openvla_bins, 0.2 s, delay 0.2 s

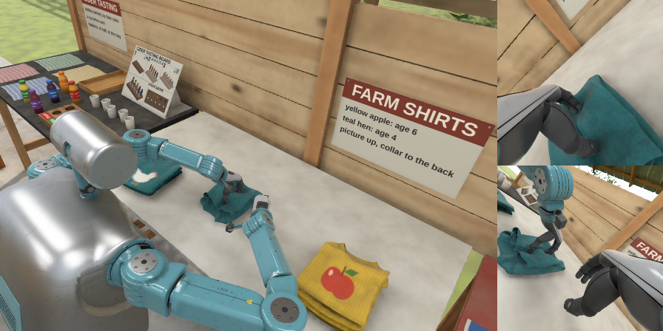R 38 166 1129, 3 47 88, 19 -87 46, 44, tips 15 17 124, 21 77 126, 4 76 125. L -63 118 1316, -4 80 60, -58 47 -67, 66, tips 14 -5 124, 21 -86 125, 4 -86 125. Base. Camera 906, 4 -80 -60

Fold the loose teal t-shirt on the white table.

128 128 128 128 128 128 119 128 128 128 128 128 128 128 128 128 128 128 128 128 128 128 165 128 127 128 128 128 128 128 128 128 91 128 128
